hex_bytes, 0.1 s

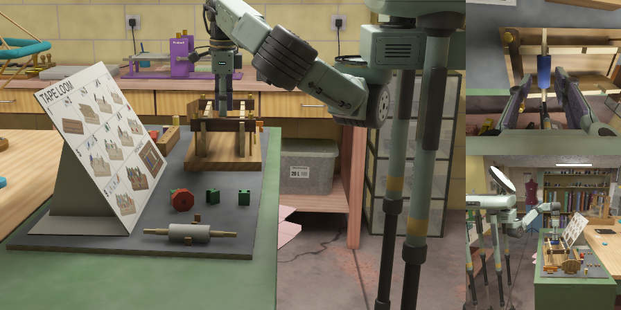R -25 296 1375, 0 100 9, 3 -9 100, 42. Base. Camera 1306, 0 29 96, 100 0 0

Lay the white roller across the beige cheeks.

81273378B800800800A6B800800800
